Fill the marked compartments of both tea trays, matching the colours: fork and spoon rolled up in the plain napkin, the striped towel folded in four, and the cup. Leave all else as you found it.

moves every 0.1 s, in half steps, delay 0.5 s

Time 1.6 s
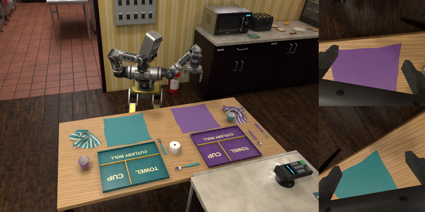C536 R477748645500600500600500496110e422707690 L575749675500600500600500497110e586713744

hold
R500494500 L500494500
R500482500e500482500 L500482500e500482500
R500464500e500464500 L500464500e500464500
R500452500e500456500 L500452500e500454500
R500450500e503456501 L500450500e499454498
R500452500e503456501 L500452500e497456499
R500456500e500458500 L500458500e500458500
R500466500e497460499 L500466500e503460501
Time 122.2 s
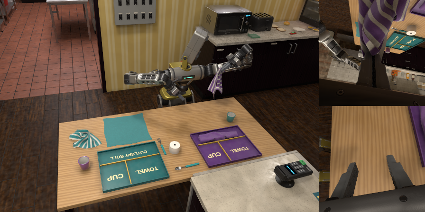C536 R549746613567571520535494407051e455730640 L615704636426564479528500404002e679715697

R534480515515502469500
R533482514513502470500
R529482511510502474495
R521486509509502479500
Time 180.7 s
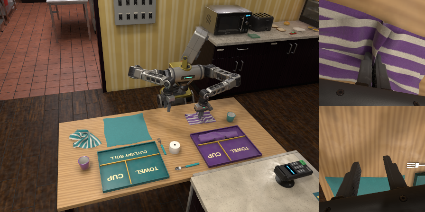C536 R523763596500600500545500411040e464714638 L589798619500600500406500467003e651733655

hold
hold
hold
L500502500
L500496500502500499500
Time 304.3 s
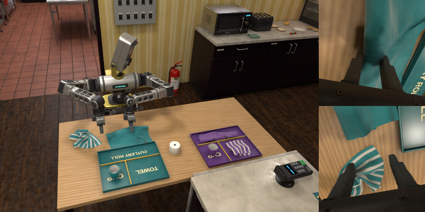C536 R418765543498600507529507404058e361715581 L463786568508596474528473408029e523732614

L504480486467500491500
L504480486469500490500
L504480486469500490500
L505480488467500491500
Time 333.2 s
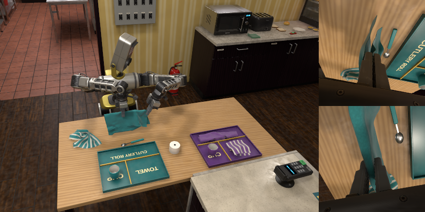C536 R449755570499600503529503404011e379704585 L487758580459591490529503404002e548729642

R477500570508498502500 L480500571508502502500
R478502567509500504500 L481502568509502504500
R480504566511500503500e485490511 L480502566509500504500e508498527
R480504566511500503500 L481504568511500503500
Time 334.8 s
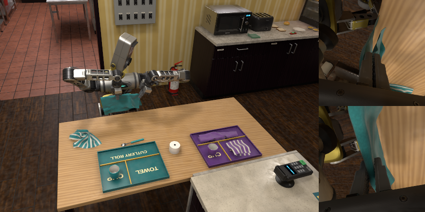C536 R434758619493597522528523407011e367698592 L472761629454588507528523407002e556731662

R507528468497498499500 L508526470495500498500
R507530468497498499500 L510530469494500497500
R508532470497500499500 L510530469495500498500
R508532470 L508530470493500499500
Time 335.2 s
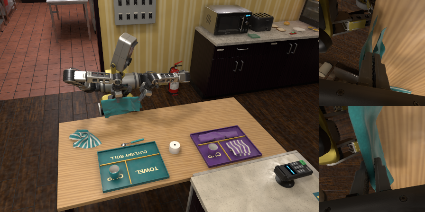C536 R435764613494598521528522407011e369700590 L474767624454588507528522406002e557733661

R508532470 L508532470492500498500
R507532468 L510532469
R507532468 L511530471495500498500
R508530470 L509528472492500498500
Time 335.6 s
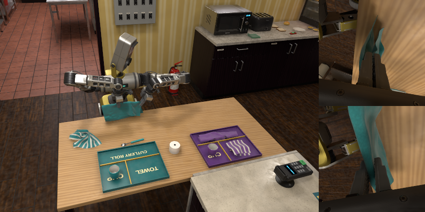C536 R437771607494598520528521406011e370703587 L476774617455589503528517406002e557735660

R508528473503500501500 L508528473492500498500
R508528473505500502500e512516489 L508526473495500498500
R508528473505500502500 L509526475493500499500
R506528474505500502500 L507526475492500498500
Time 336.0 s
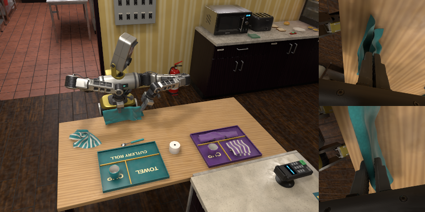C536 R439777601494598520528521406011e372707583 L477780611456590500528513405002e557738658

R507526475508500502500 L507524475494498497500
R507526475508500502500 L507522475495498498500e500502496
R506522478511498503500 L509520479495500498500e497498495
R505518481514498504500 L507518480
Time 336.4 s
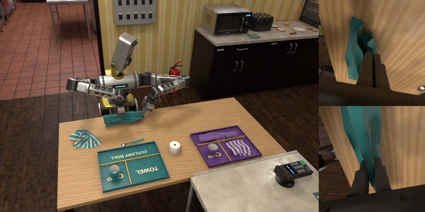C536 R441783595493597523528524407011e375711581 L479786606457590495528508404002e557740656

R505518481514500504500 L505516481497500499500
R505518481515500506500 L505514484496500500500
R503516485515500506500 L506512485
R504514486514500504500 L506512485497500499500
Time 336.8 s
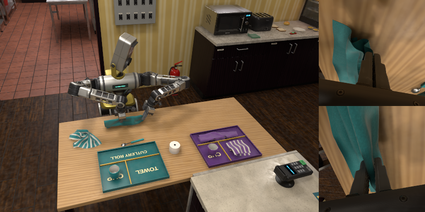C536 R442788590491595530528531409011e378717578 L481791600459591491529503404002e556741655

R503510489511500503500 L503510489
R501506493508500502500 L502506492
R500504496
hold
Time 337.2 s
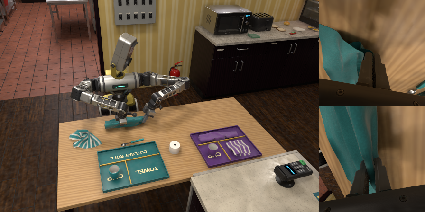C536 R444792586487590541527543414011e382723575 L482794596459590489529501404002e556742653

R500500500
hold
hold
hold
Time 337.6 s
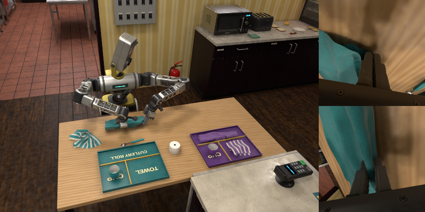C536 R444793585486588546526548416011e384726574 L482796595459591488528500404002e556743652

hold
hold
hold
hold
hold
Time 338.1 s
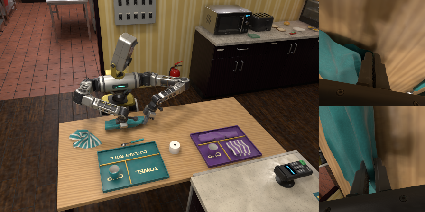C536 R444793585486588546526548416011e384726574 L482795595459591488528500404002e556743652

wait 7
R500500500500500500513 L500500500500500500512
hold
hold
hold
hold
hold
hold
R501496497 L503494501
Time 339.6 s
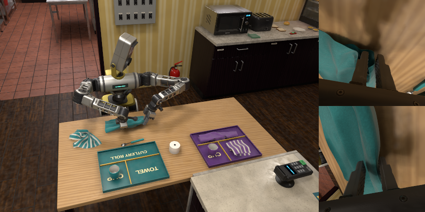C536 R444794585486588546526548416024e384726574 L482796595459591488529500404014e556743652

R502490495 L505488502
R502482492 L511478503
R503478489 L514470504
R504474486 L515466506
R506472485 L516466505
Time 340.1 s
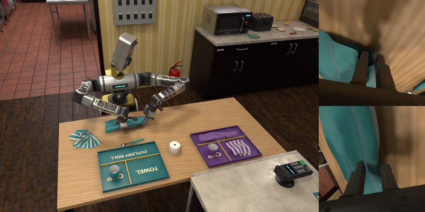C536 R444793584486588546526548416024e384726574 L483795595459591488528500404014e556743653

R504472486 L515466503
R500474488499498498500 L513468499
R490478494495490496500 L506474490500498496500
R479482500493484492500 L497480479501498493500
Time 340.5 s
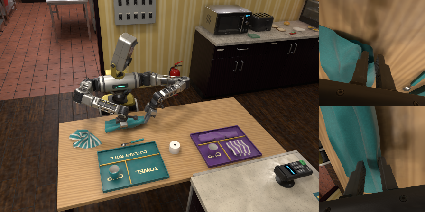C536 R445788581486588546526548416024e384725575 L486788596459591488528500404014e556741655

R469486506491478489500e464480506 L491490468504498491500
R464490509490472487500e457480508 L486494459504498491504
R460492511490472487500 L485496458503498489500
R461490513490472487500 L485496458505496488500e471476448
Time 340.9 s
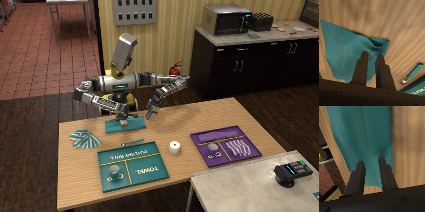C536 R444783580486589544529546416024e384722575 L488782595460591488529500404014e556739656

R461490513490470487500 L485496458505496488500e466474448
R461490513490470487500 L484496456503496489500
R462490510490472487500 L485498458503496489500
R463490512490472487500 L485496458503498489504
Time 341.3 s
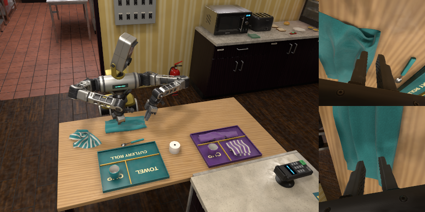C536 R436780582487593534551535422024e374719577 L485780586468594490531500405018e552736646

R464492513490472487500 L485496458503498489500
R467492514490470487504 L485498460503496489500
R477496515492470491500 L487502464502496492500
R485504518493470492500 L487504468502498492500
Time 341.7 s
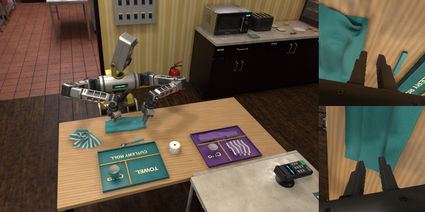C536 R428778584490596525568525431024e363717579 L482780578475597492533501406018e545731635

R495510519494468494500e491500505 L487508473502498492500
R499512523495468496500 L486512476501498493500
R502512524495468496500 L489512476502498495500
R504512523495468496500 L489512476502498495500
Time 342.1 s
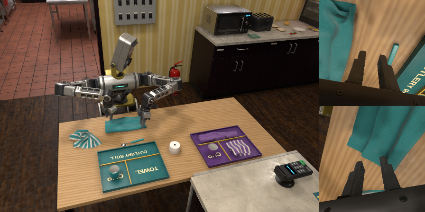C536 R422777587495598517584513447028e353718582 L479779569483598495535501406022e537729626

R503514521495468496500 L487512477502498495500
R504514523495466496500 L487512477502496495500
R502512524495466496500 L487512477501496493500
R501514522495468496500 L487512477501498493500e466494480
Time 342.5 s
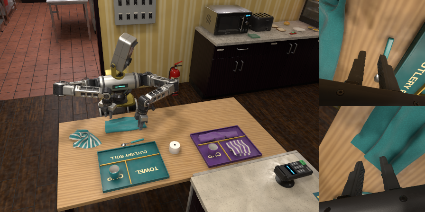C536 R421779592496599511595508469028e352719582 L477781564488599496537501407022e530729620

R504514523495468496500 L487512477502498495500
R504512523495468496500e508496498 L487510477502498495500
R503512521495470496500 L487512477502498495500
R502512520495472496500 L488510479502498495506
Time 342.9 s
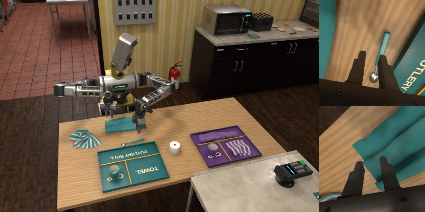C536 R422782597496600506600504493028e353720581 L474784559493600497539500408022e524730616

R502508515496478497500 L491508484502498495500
R503504510499486498500 L495506491
R501502506 L498502497
R501502502
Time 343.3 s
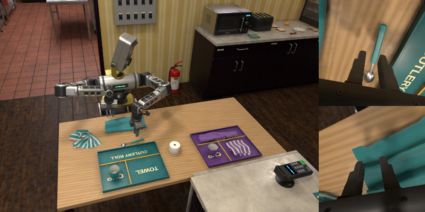C536 R422785602499600502599501517028e354720581 L471787554497600499540500408022e516730611

R500500500500500500500
L500500500
R500500500
hold
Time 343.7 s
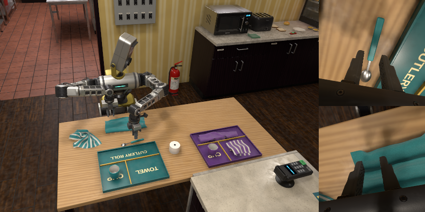C536 R422786604500600500596500529028e355721580 L470788551500600500541500409028e513731610

hold
L500506500
L500512500
L500522500
L501530497
L501536497
L500534500502500499500
L498526501
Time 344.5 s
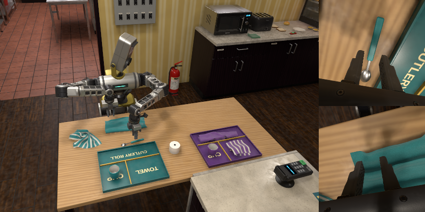C536 R423786604500600500596500529028e355721580 L470789551500600500541500409028e513732609

L500516500
L502508499
hold
L500500500
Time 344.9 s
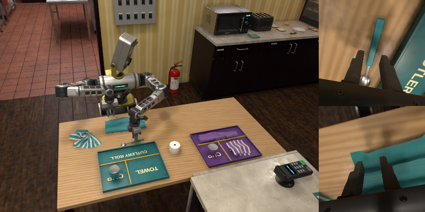C536 R423786604500600500596500529028e355721580 L470795551500600500541500409028e513735609

hold
L500500500500500500495
hold
hold
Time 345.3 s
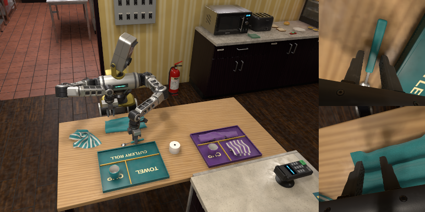C536 R423786604500600500596500529028e355721580 L470798551500600500541500409028e513737608

L500500500500500500495
hold
L500500500500500500495
hold
L500500500500500500496
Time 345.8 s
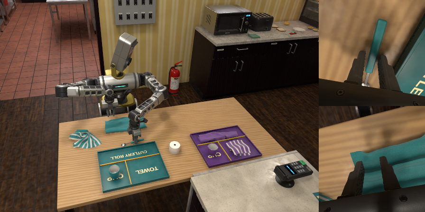C536 R423786604500600500596500529028e355721580 L470798551500600500541500409023e513737608

hold
L500500500500500500496
L500500500500500500504
hold
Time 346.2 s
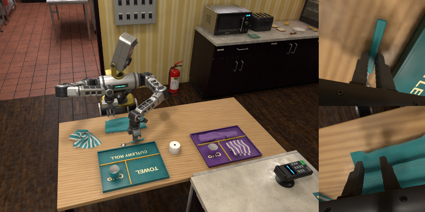C536 R423786604500600500596500529028e355721580 L470798551500600500541500409013e513737608

hold
L501492502
L504482503
L507470505
L511462508
L522462515e523474517
L539466524500502500500e537470525
L558476534500504500500
L572486542500504500500
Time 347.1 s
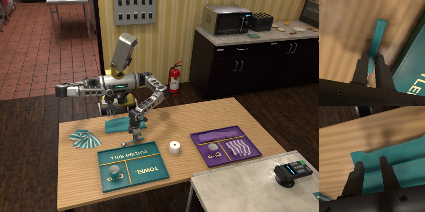C536 R423786604500600500596500529028e355721580 L471794552500600500541500409013e514735609

L581492546500504500500
L584492547500506500500
L584492547502506499500
L582494548502506499500e557498560
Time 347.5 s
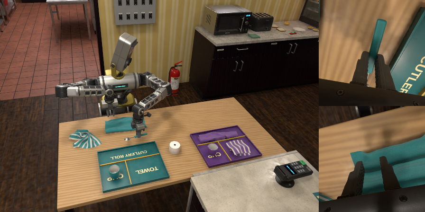C536 R422786604500600500596500529028e355721580 L479788557500600500540500408013e522730615

L576500545500506500500e550496561
L571506541500504500500e545508555
L563514535502504499500e536512548
L557520532502506499500
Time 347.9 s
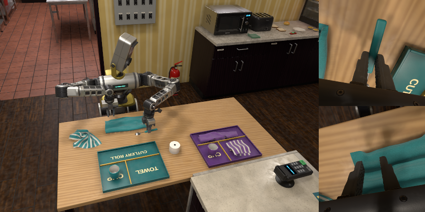C536 R423786604500600500596500529028e355721580 L497786567500600499536499407013e537730627

L551522529500506500500
L547524526500504500500
L537526521
L527526515502502499500
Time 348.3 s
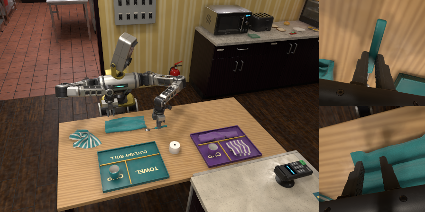C536 R423786604500600500596500529028e355721580 L512787576500600499533499406013e547731639

L516526507
L506524503
L501518502
L502510499
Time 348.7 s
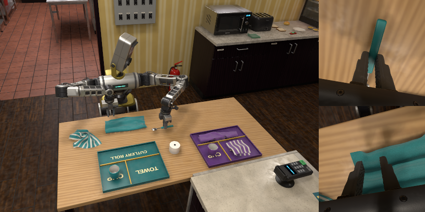C536 R423786604500600500596500529028e355721580 L522792582500600499530500405013e553735647

L502506499
L500502500
hold
hold
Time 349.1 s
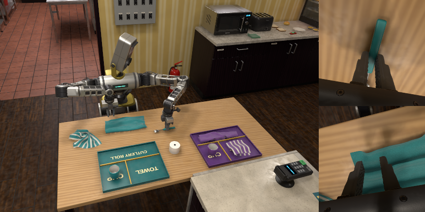C536 R423786604500600500596500529028e355721580 L524798583500600500529500404013e553737649

L500500500498500501513
hold
hold
hold
hold
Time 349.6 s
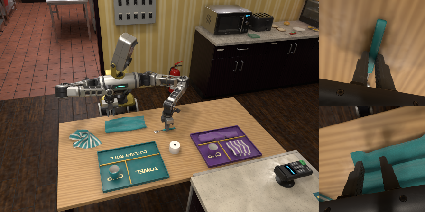C536 R423786604500600500596500529028e355721580 L524798583500600500529500404013e553737649

hold
L500492500
L498484501
L497470502502500499500
L495460503
L486462508500494500500
L477470513500486500500e497480504
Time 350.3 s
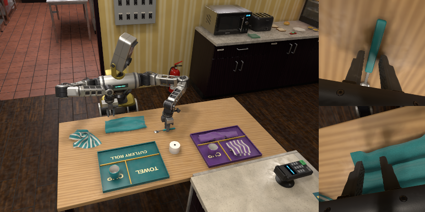C536 R423786604500600500596500529028e355721580 L524798583500600499529499404026e554737649

L469478518500476500500
L461486520503472501500
L457492522503468501500
L455492523500468500500
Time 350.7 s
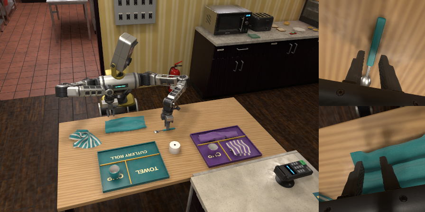C536 R422786604500600500596500529028e355721580 L523791584500600500530500404026e553735649

L455492523500468500500
L455492523500468500500
L454492521500468500500
L455490523500468500500
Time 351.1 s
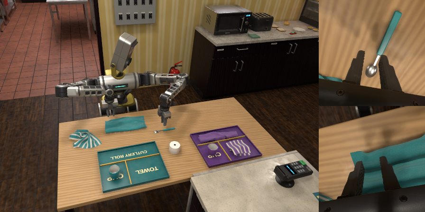C536 R423786604500600500596500529028e355721580 L516787587500600501546500411026e552732649

L455492523500466500500e491480491
L455492523501466502500
L457494522501468502500
L460496523500468500500
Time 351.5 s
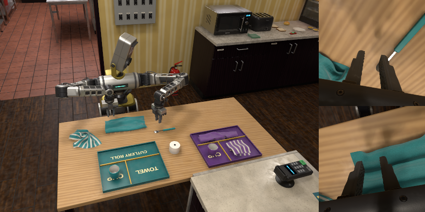C536 R423786604500600500596500529028e355721580 L506785592501600500567500425026e551730648

L461500524500468500500
L463502523500468500500
L465506524500468500500
L466508526501466502500
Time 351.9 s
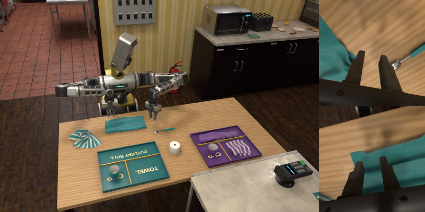C536 R422786604500600500596500529028e355721580 L496783597500600500583500444026e549726645

L466508526501466502500e488484491
L466506526500468500500
L466506526500468500500
L466508526500468500500
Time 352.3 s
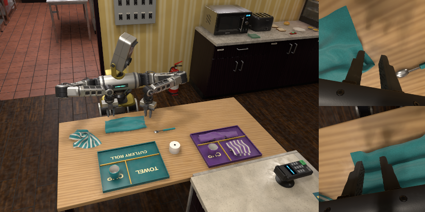C536 R423786604500600500596500529028e355721580 L488784602501600500594500466026e547723642

L467508523500468500500
L468506525500468500500
L468506525500468500500
L471506521500472500503
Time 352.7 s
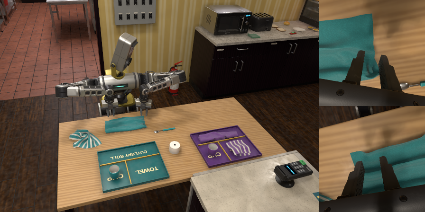C536 R422786604500600500596500529028e355721580 L480785608500600500599500490026e544720640

L478506517501478502500
L485504511499486503500
hold
L498500501500498500500
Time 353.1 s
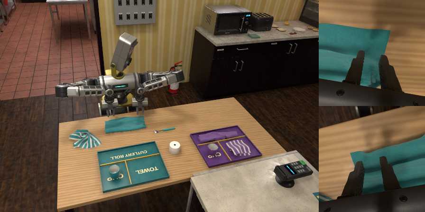C536 R423786604500600500596500529028e355721580 L472787614501600500598499517026e539717636

hold
hold
hold
hold
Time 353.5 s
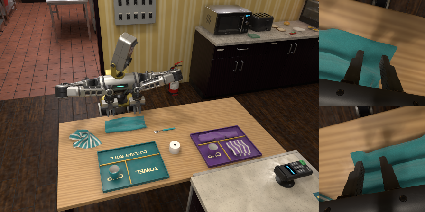C536 R423786604500600500596500529028e355721580 L469788616499600500596500528029e537716634

R500506500 L501504502
R497512499 L502512503
R496522500 L503522505e499502498
R495532498500500500504 L504528507500500500503
R496534497 L504530507
R497534499 L503530505
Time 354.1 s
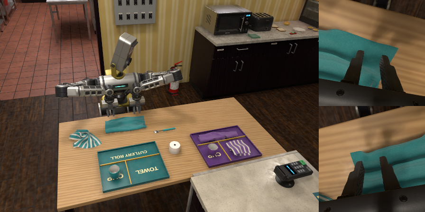C536 R422787604500600500596500529028e355721580 L469788617500600500596500529029e537716634

R497528499 L502524503
R497522499 L501518502
R500514500 L498512501
R500508500 L500508500
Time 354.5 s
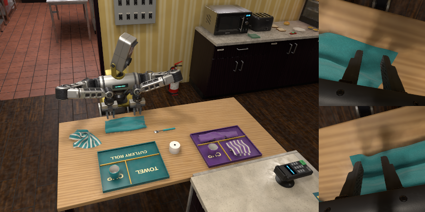C536 R422793604500600500596500528032e355724579 L470794618500600500596500529032e537717633

R500504500
L500500500
hold
hold
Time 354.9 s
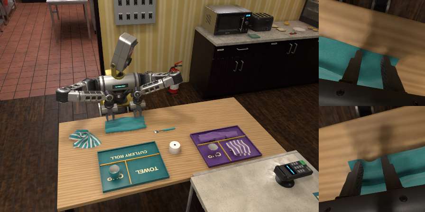C536 R421798604500600500596500529032e356727577 L470798618500600500596500529032e537719631

R500500500 L500500500
R500502500 L500502500
R500506500 L500504500
R500506500 L500506500
R500508500 L500506500
R500506500500500500500
R500506500500500500495 L498506501500500500495
